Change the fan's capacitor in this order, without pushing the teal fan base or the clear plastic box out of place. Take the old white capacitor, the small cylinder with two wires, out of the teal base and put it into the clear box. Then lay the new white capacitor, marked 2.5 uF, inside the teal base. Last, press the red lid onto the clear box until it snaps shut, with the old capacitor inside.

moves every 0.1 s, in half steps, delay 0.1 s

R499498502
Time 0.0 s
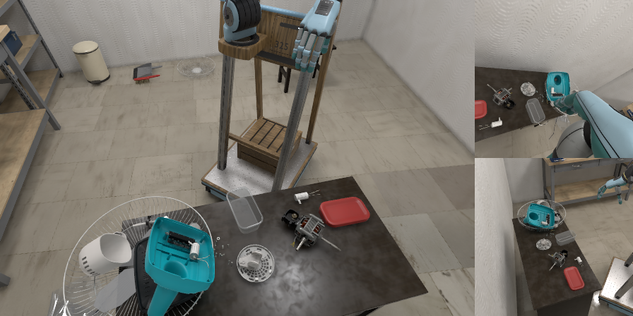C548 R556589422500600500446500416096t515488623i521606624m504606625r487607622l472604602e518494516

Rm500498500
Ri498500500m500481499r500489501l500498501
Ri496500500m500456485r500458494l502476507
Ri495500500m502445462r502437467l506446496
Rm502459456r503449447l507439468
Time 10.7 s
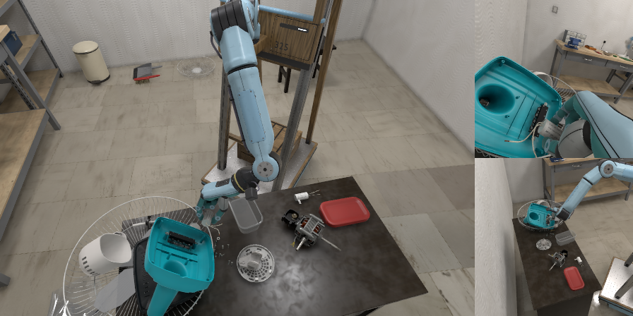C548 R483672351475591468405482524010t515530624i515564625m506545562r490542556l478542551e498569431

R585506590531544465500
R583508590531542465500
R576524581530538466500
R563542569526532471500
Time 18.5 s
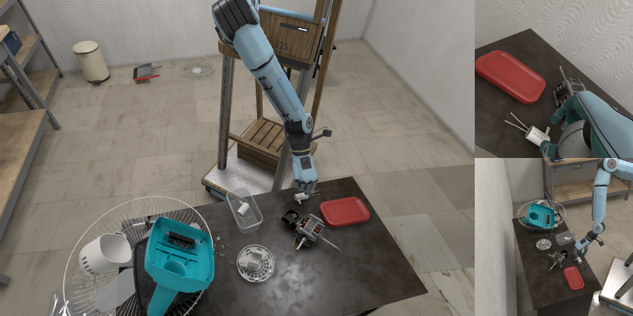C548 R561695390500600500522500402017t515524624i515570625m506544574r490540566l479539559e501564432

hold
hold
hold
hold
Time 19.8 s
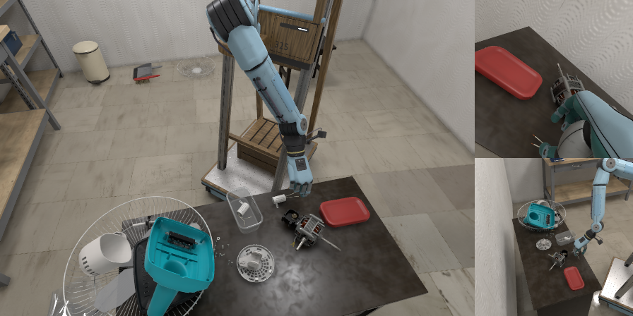C548 R555696389500600500524500403023t515521624i515573625m506544574r490540566l479539559e494565432

R424516492500492500500
R436524495
R453534495500496500500e453536499
R475542497e468546494
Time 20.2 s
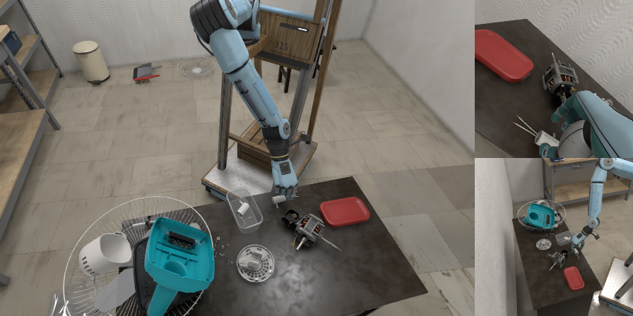C548 R542700388500600500528500404023t515521624i515573625m506544574r490540566l479539559e484568433

R489544500
R499536502
R499528502
hold
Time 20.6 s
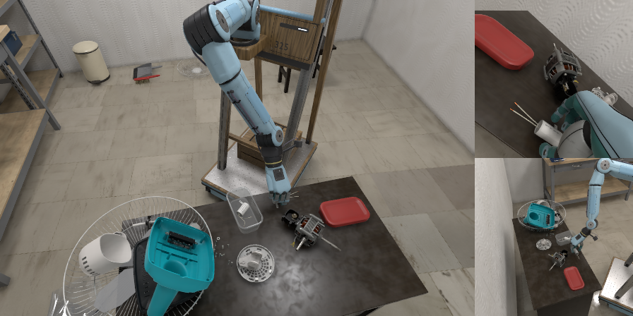C548 R540707387500600500529500404023t515521624i515573625m506544574r490540566l479539559e481576432

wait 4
R502498501
hold
hold
R502498501
hold
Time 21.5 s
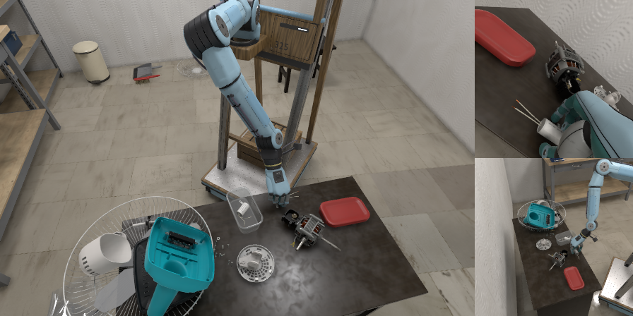C548 R540709387500600500529500404023t515521624i515573625m506544574r490540566l479539559e482577431

hold
Rt500503500i500498500
Rt500506500i500494500
Rt500509500i500491500
Rt500510500i501489500
Rt500501500i500497500
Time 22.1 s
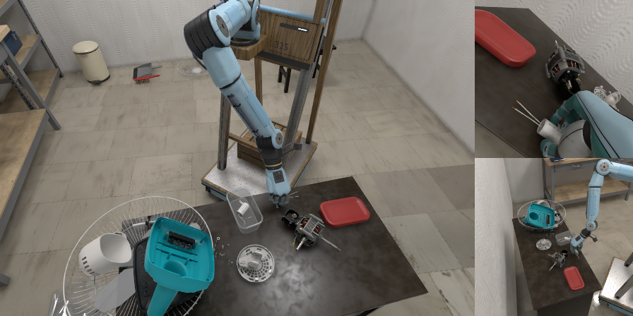C548 R540709387500600500529500404012t515528624i515566625m506544574r490540566l479539559e482577431

Rt500505499i501494499m500500499r500501499l500500499
Rt501514496i502486495m500500497r500500497l500500498
Rt502522492i503479492l501500497
R499490502m500500497r500500497l501501497
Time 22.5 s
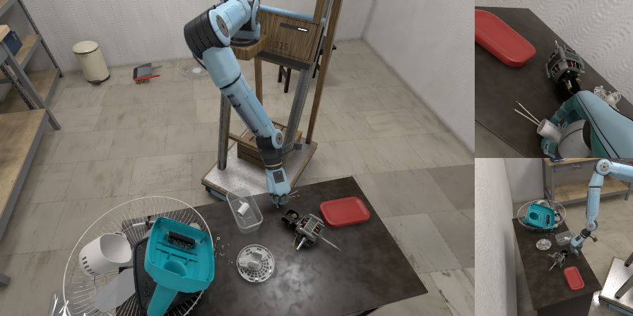C548 R540709387500600500529500404010t515529624i516564625m507544572r490540563l479539558e482577431

R499478502t502523492i503479492m500500497r500500497
R499454502m500500497r500500497l501501498
R501428503m500500497r500500497l500500498
R501400503m500500497l500500498
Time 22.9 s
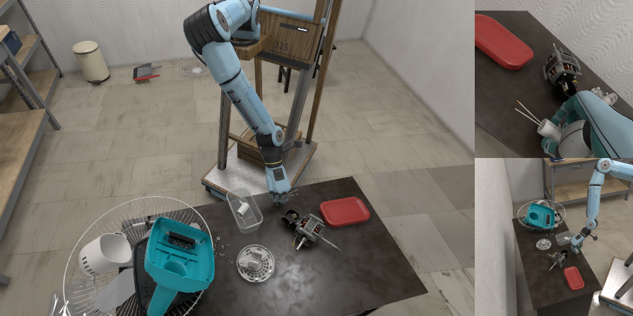C548 R540702387500600500529500404009t515530624i515564625m507544568r490540560l479540555e482570433

R500380500m500500497r500501497l500500498e509388538
R490374494496508499500
R470380482488524498500m500500497l500501498
R451402471482540495500
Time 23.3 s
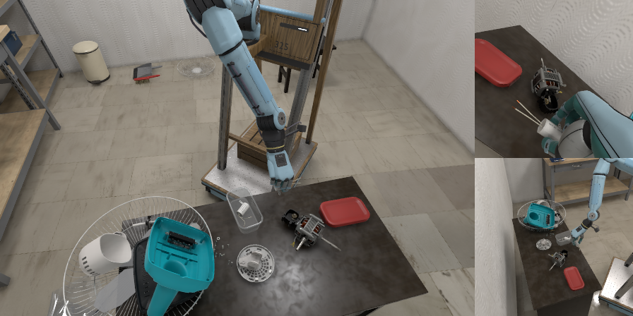C548 R538682386501600497524497403009t515530624i515564625m507544565r490541557l479540552e483552440

R438432461477550493500m500501498r499501499
R431460456475554493500
R426476452474558494500m500501499r500501499l500501499
R429484451472558494500
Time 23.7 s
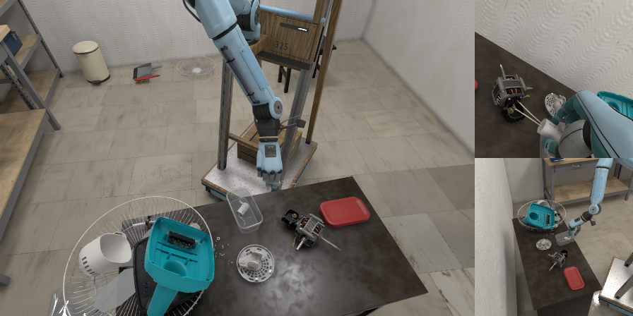C548 R527673378502599483493483402010t515530624i515564625m507545563r490542556l478541551e478549443

R429488451472560494500e486534486
R429490451472558494500
R431488452472558494500
R431488452472558494500
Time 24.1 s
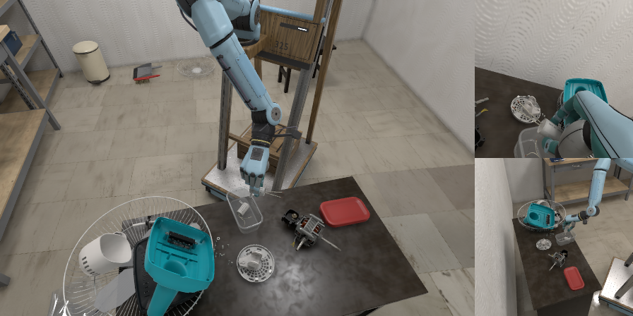C548 R514671368497594467459469414010t515530624i515564625m507545563r490542556l478542551e476554440

R432488453472560494500
R431490452472560494500
R431490450472560494500
R431490452474558494500e503552480
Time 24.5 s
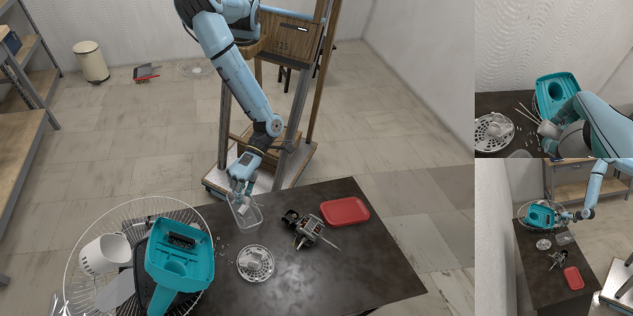C548 R502669359487588455431460440010t515530624i515564625m507545563r490542556l478542551e477561437

R433488451475558493500
R432490448473558492500
R431494446472560494500
R432510444474556494500
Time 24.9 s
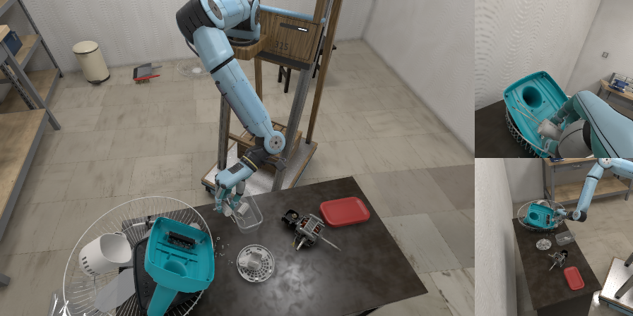C548 R489667350474582449413457475010t515530624i515564625m507545563r490542556l478542551e479571434

R435528441478548496500
R443546442482536495500
R454558446488524498500
R463558456492516499500
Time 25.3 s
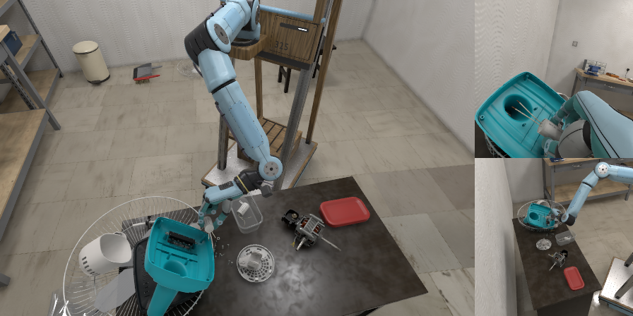C548 R478674339464577448409458501010t515530624i515564625m507545563r490542556l478542551e483586430

R474548467
R484530479497504501500
hold
hold
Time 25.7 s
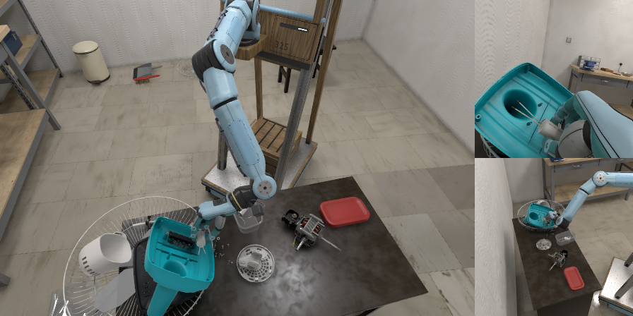C548 R474681334461576448410458506010t515530624i515564625m507545563r490542556l478542551e485596428

hold
hold
R494510493500498496500
R486522486498496493500
R479532481
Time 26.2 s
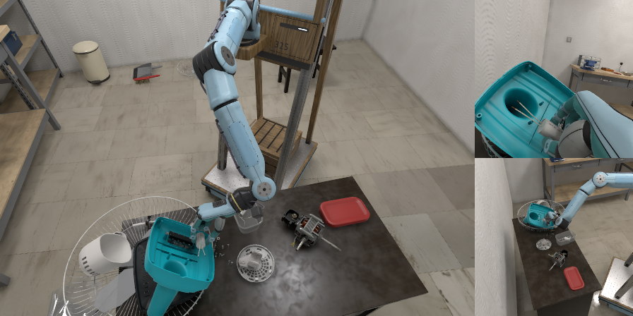C548 R473683333463577447409460505010t515530624i515564625m507545563r490542556l478542551e485597428

R482530480
R484530481
R488526480498500499500
R490522486
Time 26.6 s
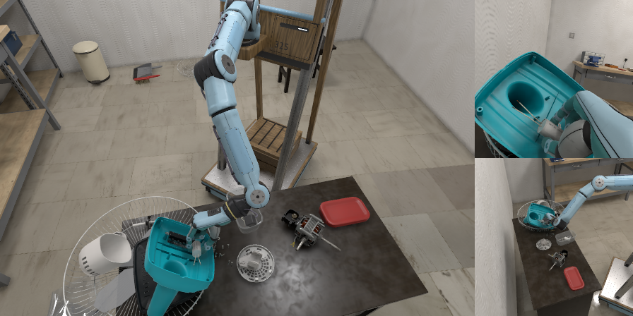C548 R470689329464577447408461505010t515530624i515564625m507545563r490542556l478542551e486604428

R493512491
R495506496
hold
hold
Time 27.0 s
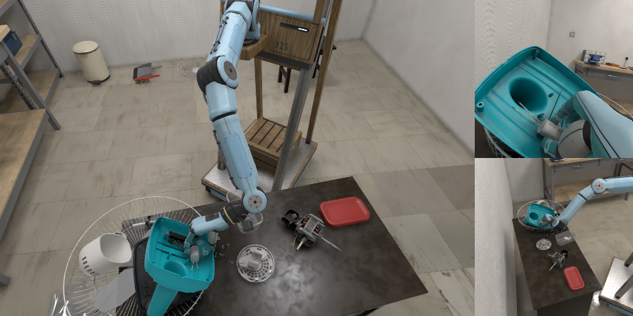C548 R469691328464577446408461505010t515530624i515564625m507545563r490542556l478542551e487607428

hold
Rt503517495i503484495r500501500
Rt501506499i501495499
Rt500499500i500501500r500499500
Rr500499500
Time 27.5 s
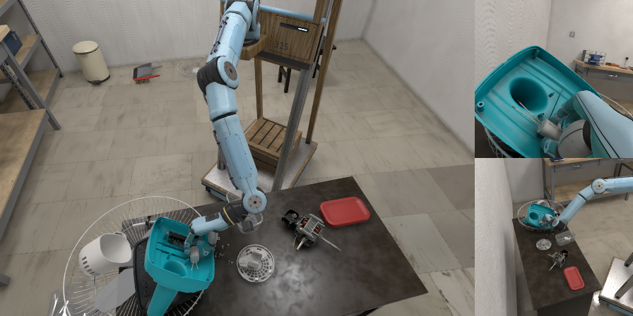C548 R469691328465577446408461505012t515528624i515565625m507545563r490542556l478542551e487607428

hold
Rt500499500i500500499
Rt500498500i500502500
hold
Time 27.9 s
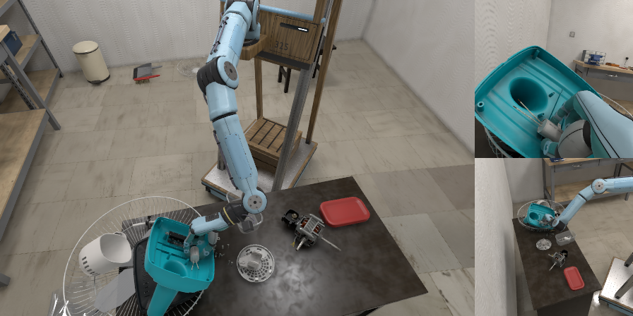C548 R469691328465577446408461505014t515527624i515566624m507545563r490542556l478542551e487607428

hold
Ri500499500
Ri500499500
hold
hold
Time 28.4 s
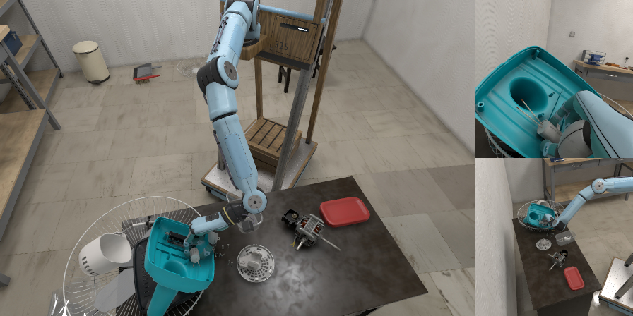C548 R469691328465577446408461505015t515526624i515566625m507545563r490542556l478542551e487607428

R505486510
R511476517
R515460527
R521450534i500501500m500499502r500500501l500499501
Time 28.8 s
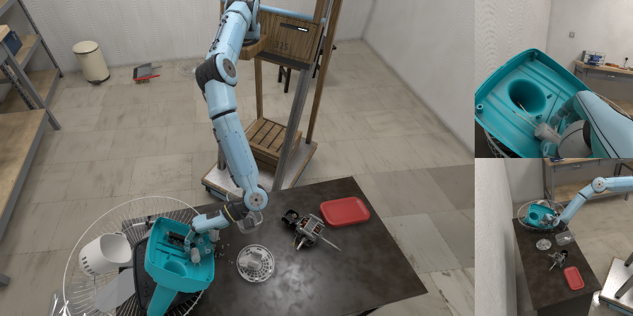C548 R471688330464576446408461505015t515526624i515566625m507545563r490542556l478542551e486603428

R530434546t500499500m500499505r500499502l500499503
R539422555i500502500m500498507r500499505l501497504e473416509
R551416562504494501500m500499507l501499505e475404514
R567420564506488500500l500499503
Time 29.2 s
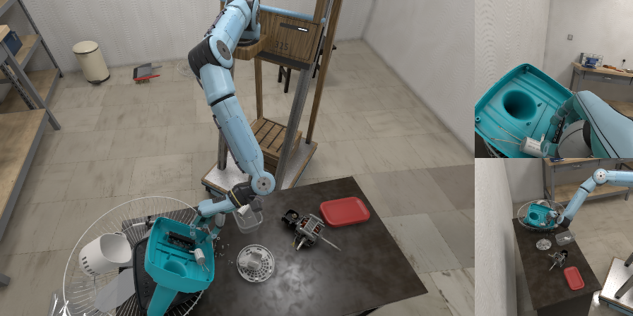C548 R477676338465577446408461504016t515525624i515568625m507543570r491540560l479539555e481588430

R589438560512474502500m499501503r500500505l500500502
R607462551518464505500m499500502l500500502
R620482544521454506500m500500502r499500504
R625492537522450504500m500500502l501500502
